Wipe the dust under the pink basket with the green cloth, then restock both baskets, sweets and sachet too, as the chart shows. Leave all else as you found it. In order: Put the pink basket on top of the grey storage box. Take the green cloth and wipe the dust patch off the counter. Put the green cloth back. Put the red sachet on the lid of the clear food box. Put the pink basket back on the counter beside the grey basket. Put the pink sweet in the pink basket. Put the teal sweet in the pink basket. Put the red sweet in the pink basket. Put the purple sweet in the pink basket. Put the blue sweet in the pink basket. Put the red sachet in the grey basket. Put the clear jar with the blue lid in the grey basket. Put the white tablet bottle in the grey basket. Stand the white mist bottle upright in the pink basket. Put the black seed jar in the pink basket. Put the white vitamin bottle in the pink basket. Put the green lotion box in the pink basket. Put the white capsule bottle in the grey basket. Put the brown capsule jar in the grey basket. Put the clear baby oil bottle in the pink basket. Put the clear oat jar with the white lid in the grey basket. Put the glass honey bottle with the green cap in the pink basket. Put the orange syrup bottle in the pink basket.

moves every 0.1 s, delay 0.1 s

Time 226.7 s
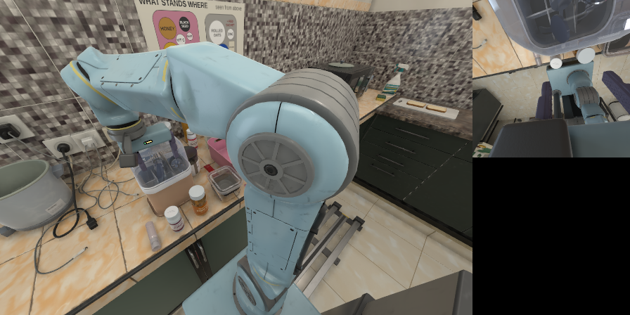C539 R443568324500600500578500562072e513518283 E462540

hold
R500498500
R500494500e500494500
R500489500e500487500
R500483500e500481500
R500478500e500479500
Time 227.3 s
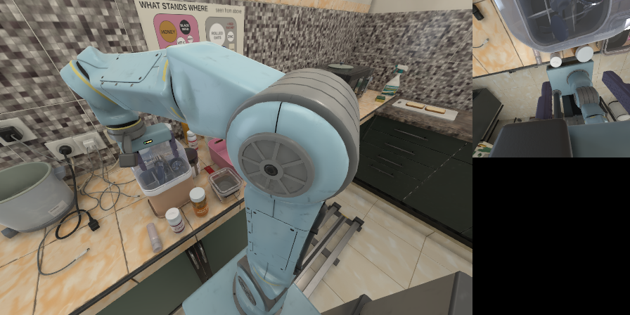C539 R443568324500600500578500562072e513519283 E462540

R500473500e500478500
R500474500e500479500
R500477500e500479500
R500480500e500480500
R500481500e500480500
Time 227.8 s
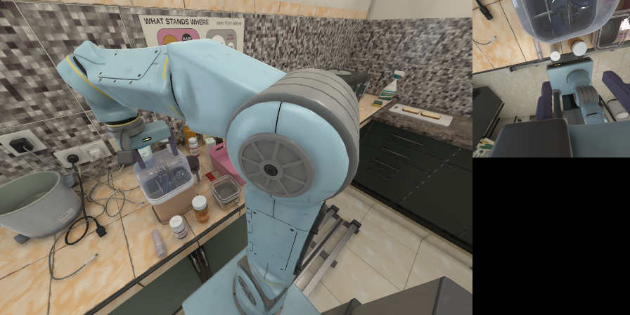C539 R443566324500600500578500562072e513520283 E462540

R500480500e500480500
R500481500e500479500
R500480500e500479500
R500480500e500479500
R500480500e500479500
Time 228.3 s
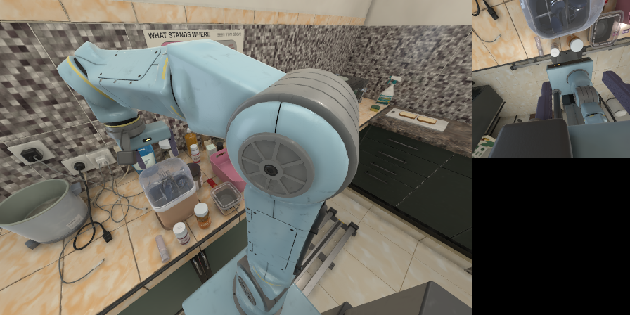C539 R443566324500600500578500562072e513520283 E462540

R500479500e500479500
R500479500e500480500
R500479500e500480500
R500480500e500480500
R500481500e500480500
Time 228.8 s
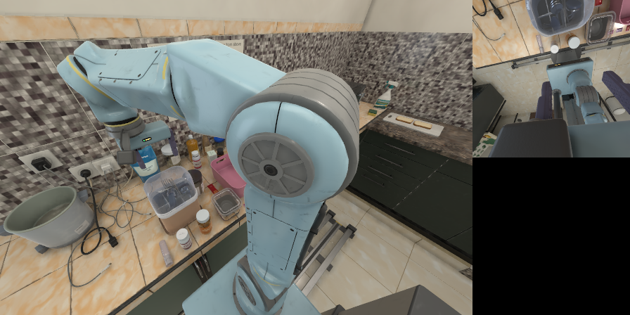C539 R443566324500600500578500562072e513520283 E462540

R500483500e500480500
R500488500e500481500
R500493500e500488500
hold
hold
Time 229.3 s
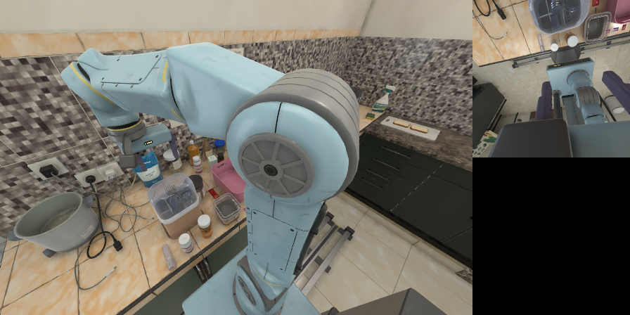C539 R443568324500600500578500562072e513519283 E462540

hold
hold
R500500500 B500499500
B500495500
B500486500
B500476500
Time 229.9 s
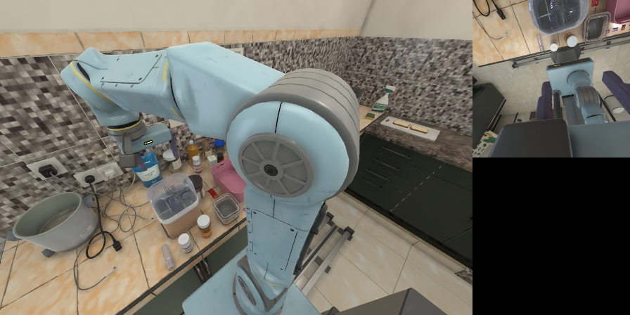C539 R443568324500600500578500562072e513518283 E462540

B500466500
B500458500
B500452500
B500446500
B500441501
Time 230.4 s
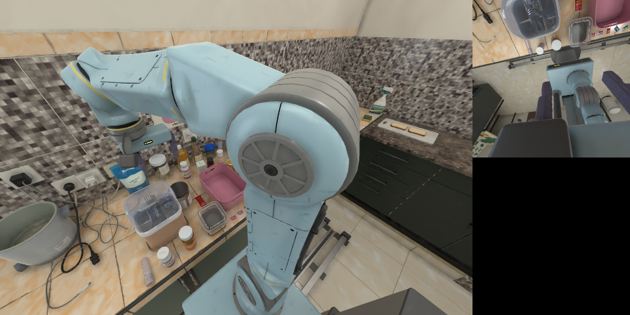C539 R443568324500600500578500562072e511518282 E462540

B500437501
B500435500
B500433500
B500433500
B500436500
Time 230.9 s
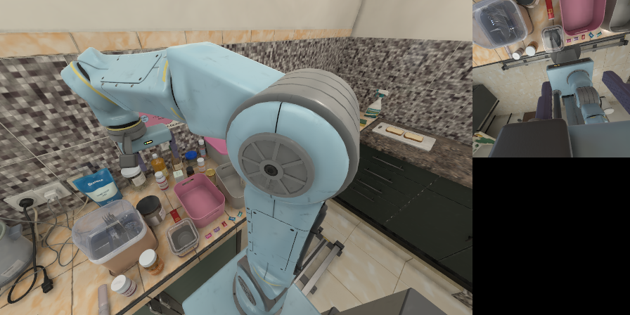C539 R443568324500600500578500562072e510518281 E462540

B500440500
B500444500
B500449500
B500456501
B500464501
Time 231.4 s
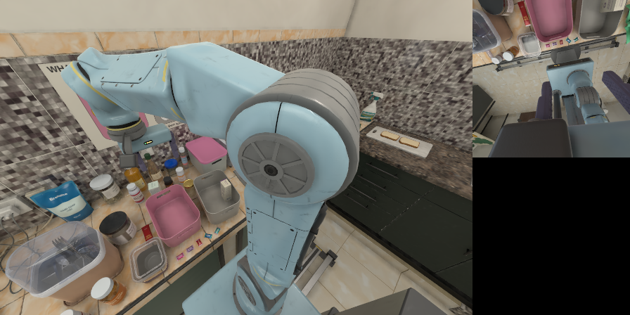C539 R443568324500600500578500562072e511518282 E462540

B500472500
B500481500
B500491500
hold
hold
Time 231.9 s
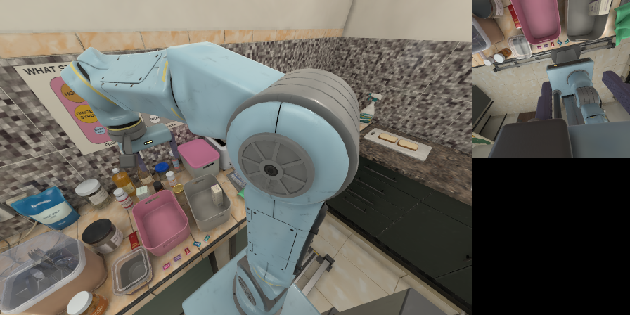C539 R443568324500600500578500562072e513518283 E462540

hold
hold
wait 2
E510502
E535508
E569516
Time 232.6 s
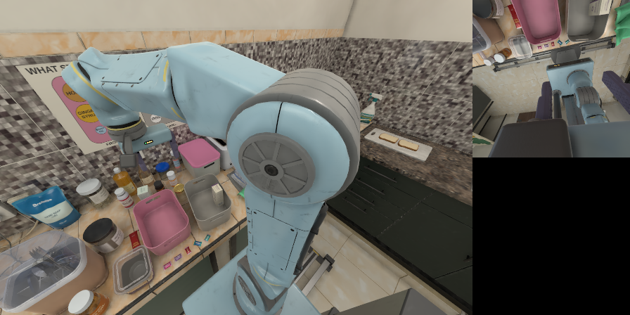C539 R443568325500600500579500562072e513518283 E462540

E598524
E613527
E608526
E585520
E551512
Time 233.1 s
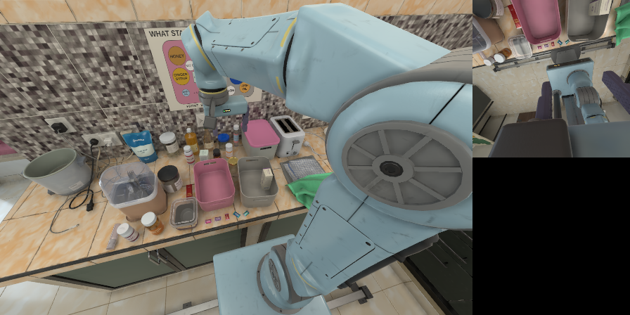C546 R493566342500600500598500519072e536516273 E490546

hold
hold
hold
hold
hold
hold
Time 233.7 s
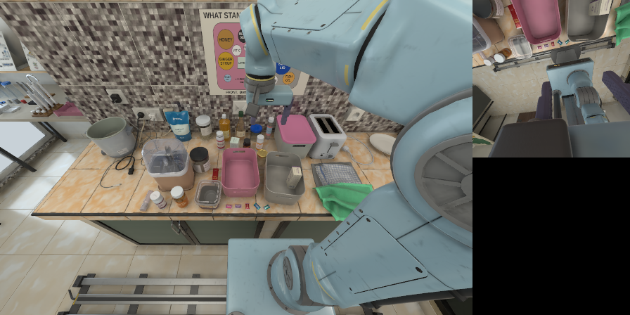C548 R512565342500600500600500501072e543516266 E500549

R494510505500500500460
R488522511500500499460
R481536518500500498460
R475546521500499498462
R472552523
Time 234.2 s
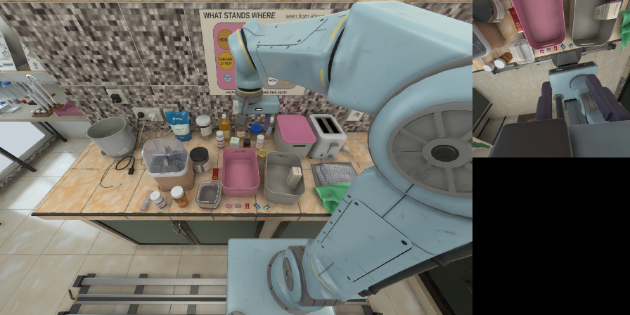C548 R506577347502600500600498501042e542516273 E500549

R472553524500500498500
R473555524
R473555523501500498500
R474555522
R475555522500499498500
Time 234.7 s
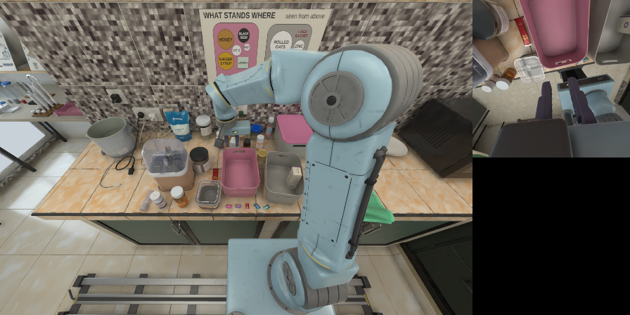C548 R491606360505600500600495502024e536523299 E500549

R476555522
R477551520501500499500
R483539515501500499500
R489526509
R495513505
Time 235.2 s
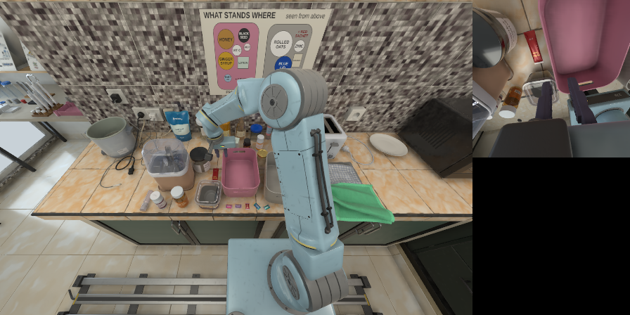C548 R480632370508600500600492503024e525536320 E500549

hold
R500500500
hold
R501502500
R504510502
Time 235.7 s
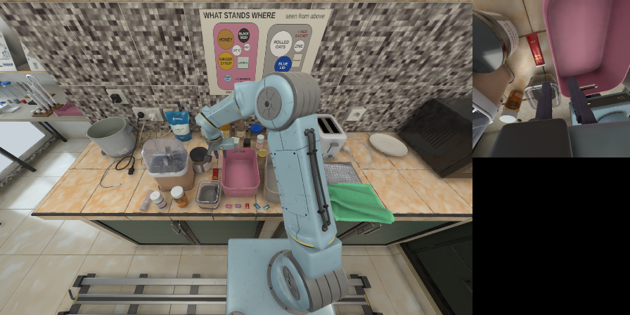C548 R479634371508600500600492502024e524538323 E500549

R507521503
R506531502
R502535500e495515516
R500536499e494517517
R500534500
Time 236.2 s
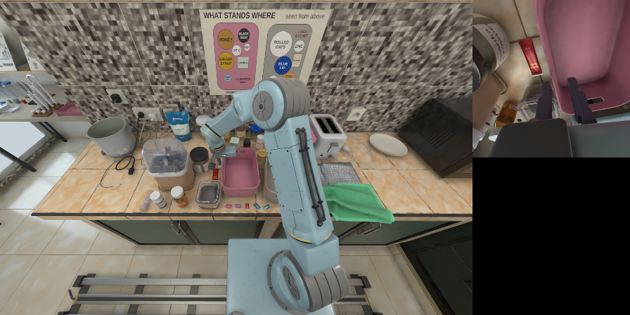C548 R481648371508600500600492502024e523543328 E500549

R501527500
R501519500
R503510500
R505505500
R504502500
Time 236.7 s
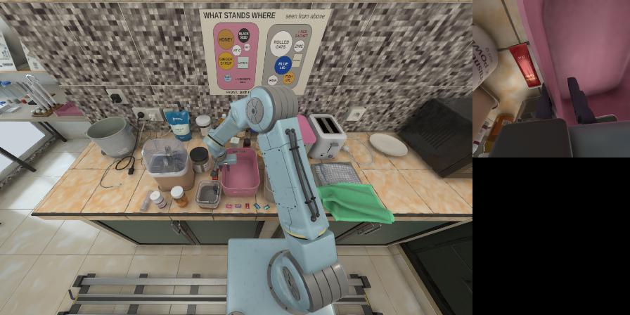C548 R482659371508600500600492502024e520549334 E500549

R502501500
hold
hold
R500500500500500499476
hold
hold
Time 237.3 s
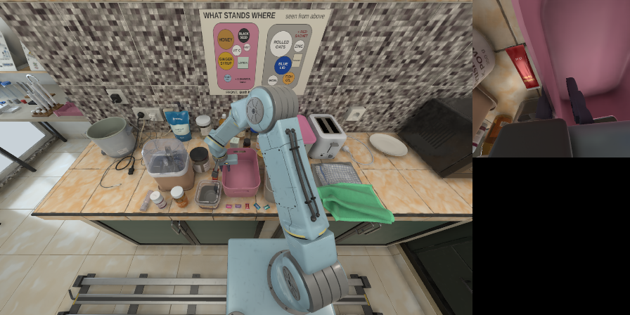C548 R483660371508600500600492502018e520549334 E500549

hold
hold
hold
R500495500
R500487500
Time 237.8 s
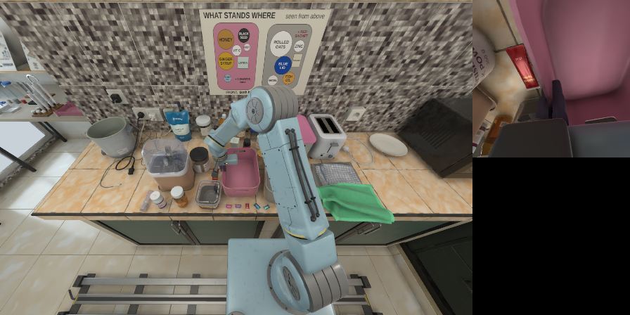C548 R483660371508600500600492502002e520549334 E500549

R500474500
R500460500
R501449501
R504443503
R514447510
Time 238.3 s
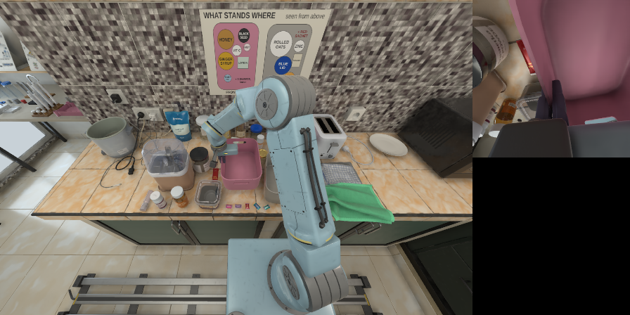C548 R484640372508600500600492502002e524541327 E500549

R530458521
R542472530
R548480535500501500500e527500506
R550484535
R550486535
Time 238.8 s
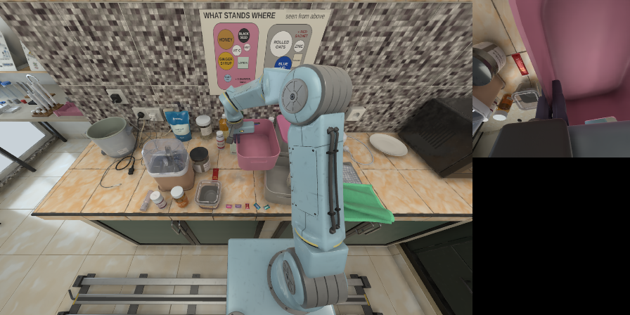C548 R503621385508600500600492502002e536535322 E500549

R550487535
R551488535
R551490536
R550491536
R551493536
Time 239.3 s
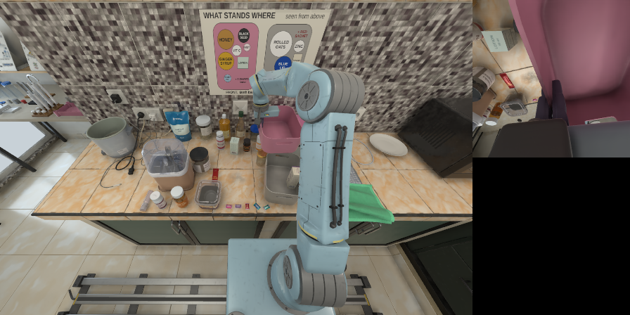C548 R530615405508600500600492502002e547540329 E500549

R551496536
R550499535
R548502534
R541504528
R529506520
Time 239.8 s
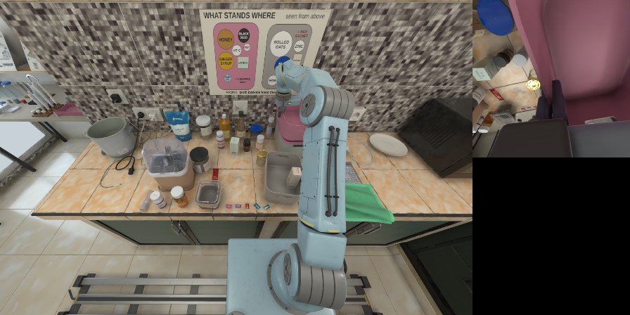C548 R557614424508600500600492502002e556554342 E500549

R517505512
hold
hold
hold
R500500500
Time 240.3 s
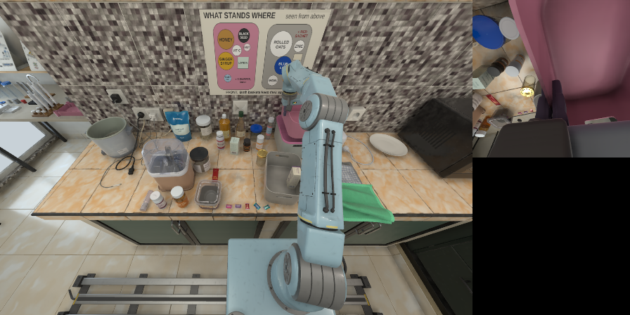C548 R563615428508600500600492502002e559561347 E500549

R500501500
R500507500
R500513500
R500514500
R500511500
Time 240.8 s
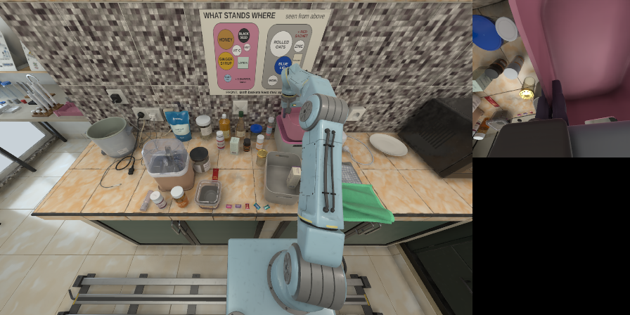C548 R563619428508600500600492502002e560562347 E500549

R500509500
R500508500
hold
hold
R500501500
hold
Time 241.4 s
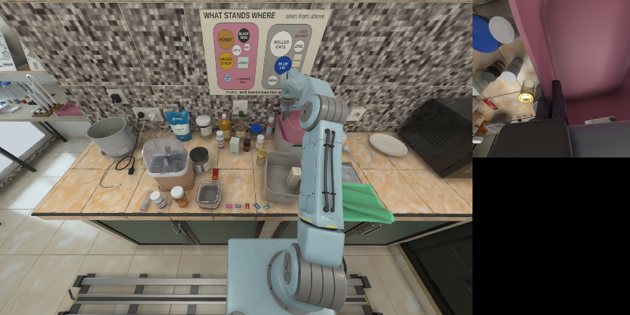C548 R563623428508600500600492502002e560563347 E500549

R500502500500500500510
hold
hold
hold
R499498500
R496492498
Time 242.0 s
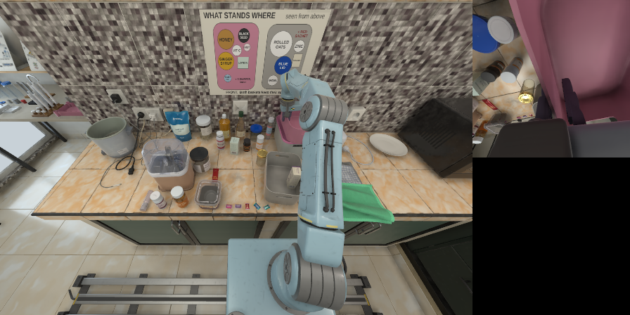C548 R563624428508600500600492502016e560563347 E500549

R492484496
R490474492
R493469489500502500540e499484489
R509470481500508500540
R528476474500514501540
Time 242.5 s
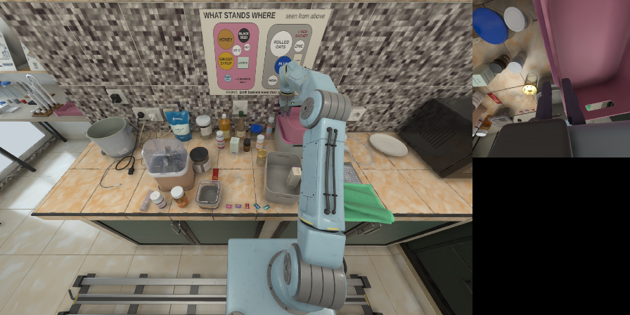C548 R560613425508600500600492500017e559557344 E500549

R542486469500518501533
R549495466500521501500
R551500465500523501500
R549500463500523502500
R548500459500523501500
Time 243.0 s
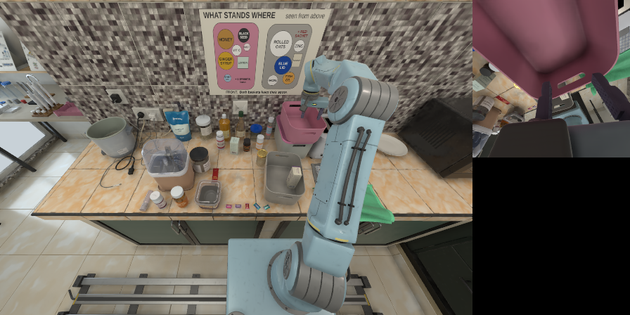C548 R581607408506600498594494467058e568544330 E500549

R545503458500523501500
R539513459500522501500
R537524459500522501500
R533531459501521500500
R530534458501520500500
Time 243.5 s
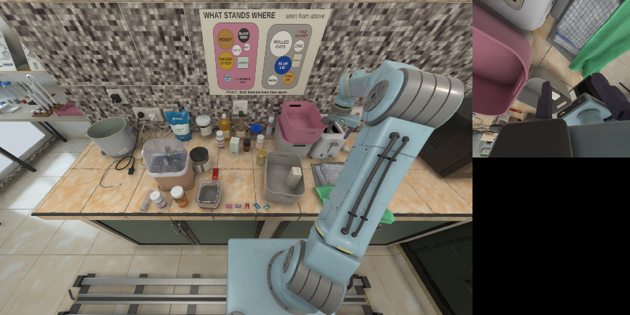C548 R604612386503600497572496430058e576536316 E500549

R528535457500519501500
R526535456500520501500
R523534455501520500500
R522534454501519500500e515499488
R520534453501519500500e517501489
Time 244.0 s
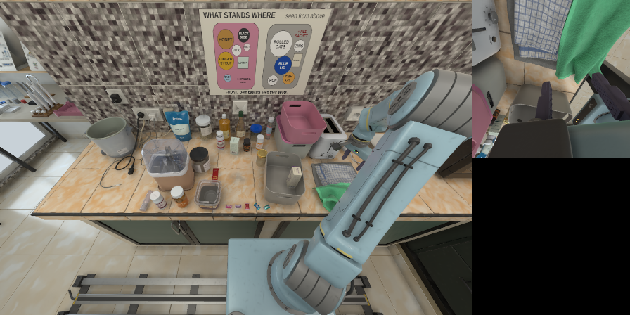C548 R620632363501600498540498409058e582534309 E500549

R518534453500519500500e516503490
R515531455500518500500e515504492
R513527460501516500500
R509520469501512500500
R505513479500508500500
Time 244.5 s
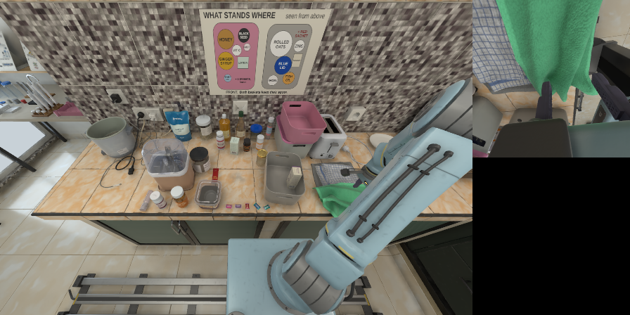C548 R629649338500600500507500400058e591536303 E500549

R502507489
hold
hold
hold
hold
R500511500
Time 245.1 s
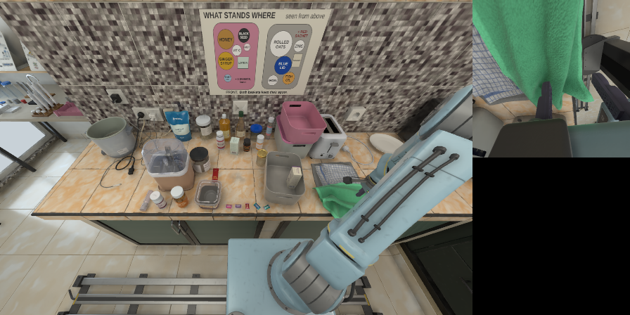C548 R631653333500600500500500400058e594536302 E500549

R500523500
R500529500
R500529500
R500523500
R500517500
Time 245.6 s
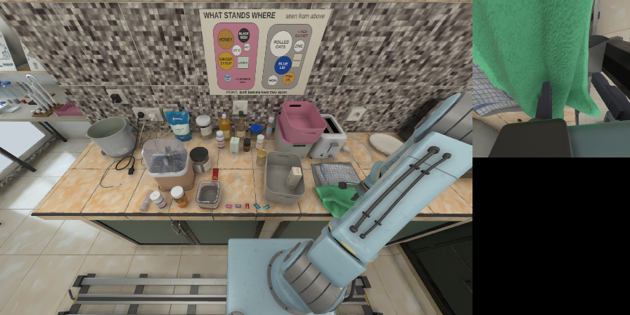C548 R631664333500600500500500400058e599543307 E500549

R500514499
R500513500
R500508500
hold
hold
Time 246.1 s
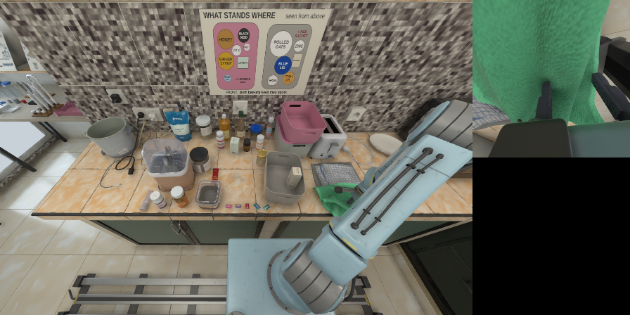C548 R631672332500600500500500400058e603548310 E500549

hold
hold
R500500500500500500489
hold
hold
hold
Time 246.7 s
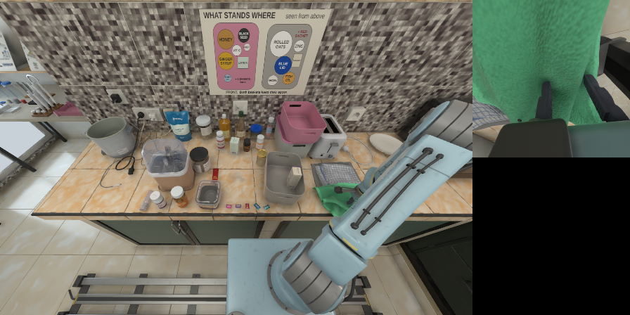C548 R631672332500600500500500400047e603548310 E500549

R500500500500500500488
hold
hold
hold
R500500500500500500489
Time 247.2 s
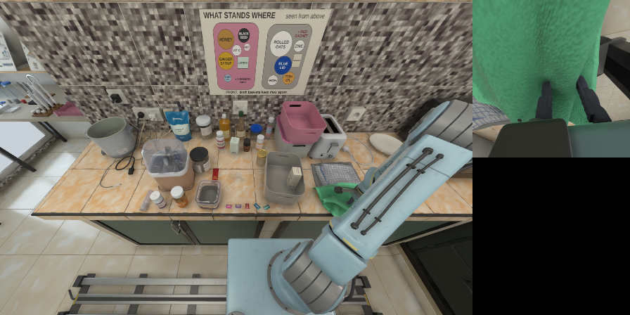C548 R631672332500600500500500400035e603548310 E500549

hold
hold
hold
R500500500500500500488
hold
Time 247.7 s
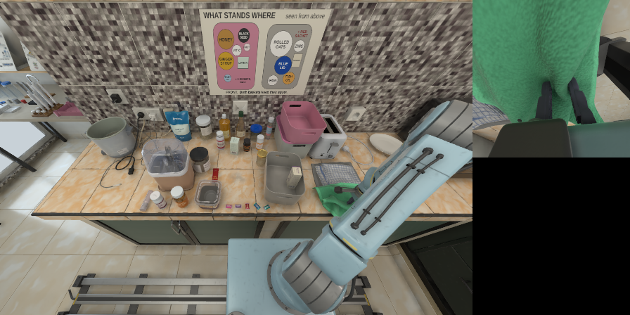C548 R631672332500600500500500400022e603548310 E500549

hold
hold
R500501500500500500488
hold
hold
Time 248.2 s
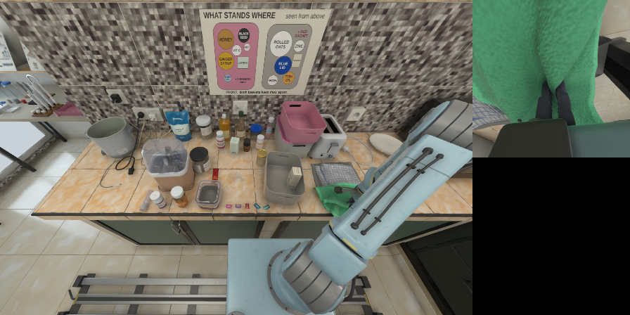C548 R631672332500600500500500400007e603548310 E500549

hold
hold
hold
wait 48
R500492501
R500483501
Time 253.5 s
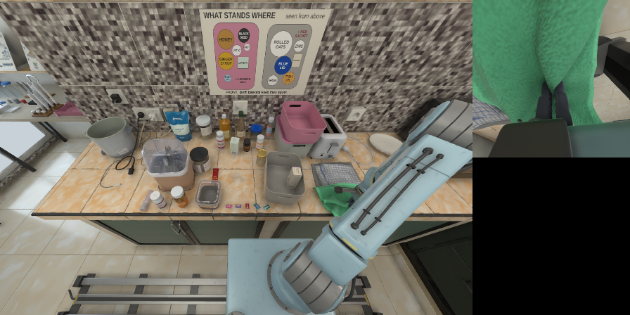C548 R631671332500600500500500400005e603547310 E500549

R500474500
R500468500
R500456500
R498445501
R494441502500498500500
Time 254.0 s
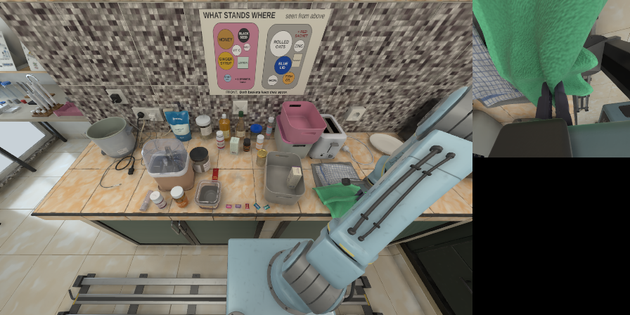C548 R630652333500600500500500400005e594538304 E500549

R489442504500496500500e468474474
R484443505500494500500e468477474
R480443506500492500500e467480475
R472448509500490501500
R465454512499488501500
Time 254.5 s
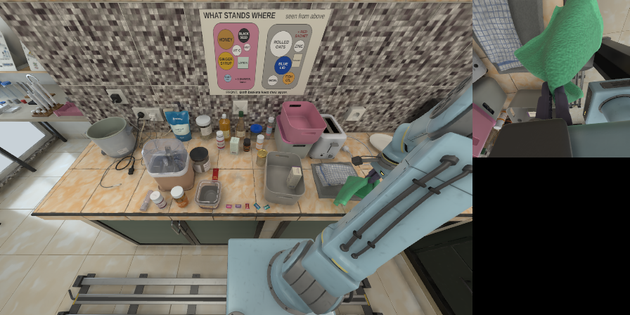C548 R622621335501600501510500401005e576524290 E500549

R457463515499484500500
R450471517500481500500
R446481517500481501500
R444488518500480501500
R442494519500479500500
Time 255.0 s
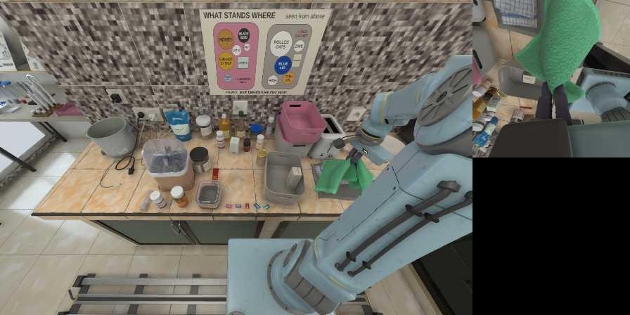C548 R596604343500600500540500408005e560518281 E500549

R441498519500479500500
R442500518500479501500
R442500518500479501500
R442500518500479500500
R442501518500479500500
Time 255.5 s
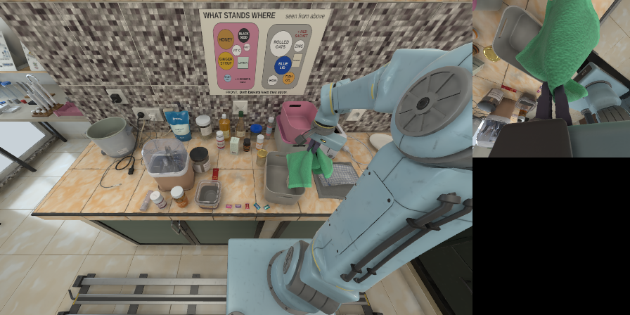C548 R564603353500600500572500431005e553517280 E500549

R442501519500479501500
R442502519500479501500
R443506518501479500500
R444512517501480500500
R446520517500481500500e497511535
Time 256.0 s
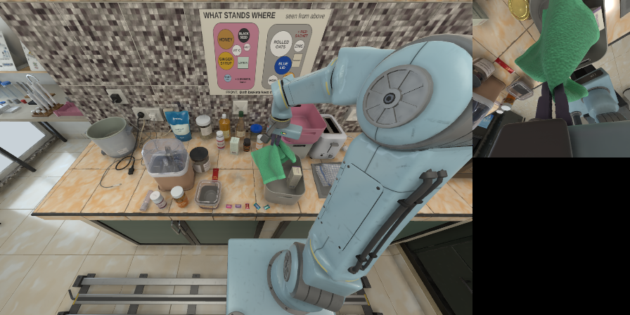C548 R533605363500600500593500464005e550519290 E500549

R449527516500482500500
R455537515500484501500
R463545511500486501500
R473552509501489500500
R480556506501493500500
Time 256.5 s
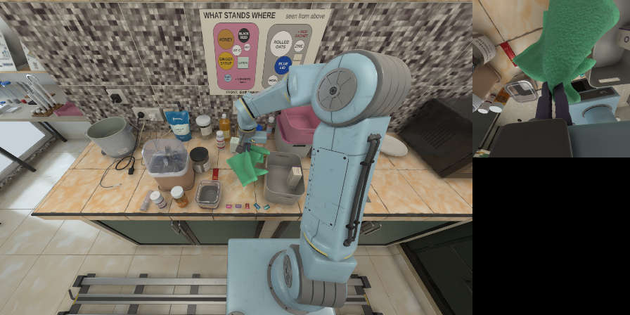C548 R508624370500600499600500493005e546528311 E500549

R486559504500495500500
R493558502500497500500
R499549501
R501541500
R501532500e495517517
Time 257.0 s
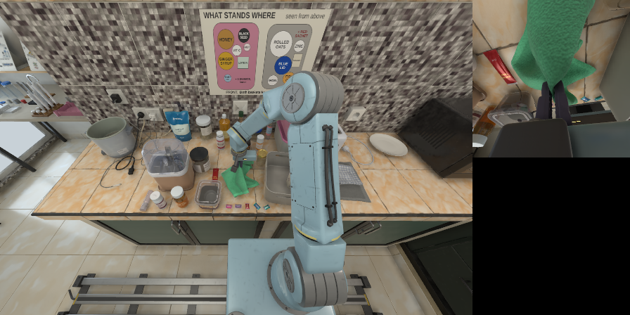C548 R503654372500600500600500500005e539541330 E500549

R501528499e496516515
R502526500
R501526500
R500524500
R500520500
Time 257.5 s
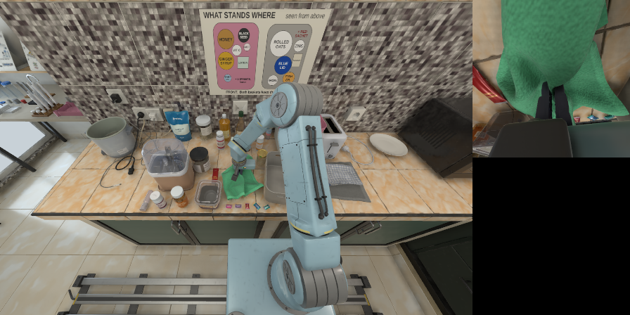C548 R503669372500600500600500499005e535550338 E500549

R500511500
hold
hold
R503504504
R506503506
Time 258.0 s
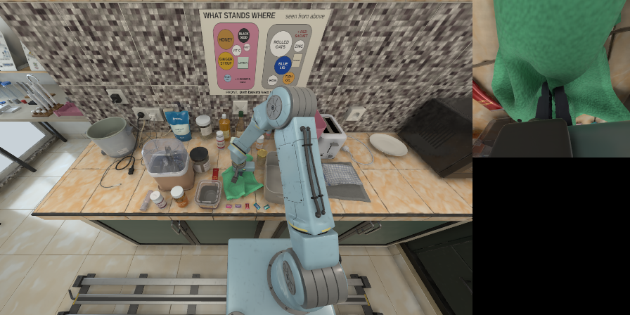C548 R503672372500600500600500499005e533553340 E500549

R509503498
R509503488
R499503484
R487503487
R480503496
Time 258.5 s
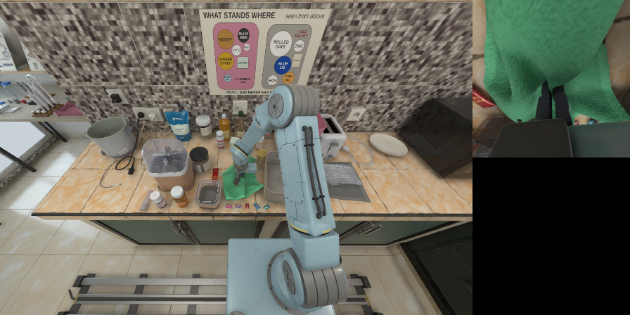C548 R504672369500600500600500499005e534551339 E500549

R480503506
R486503516
R495503521
R507503521
R517503517
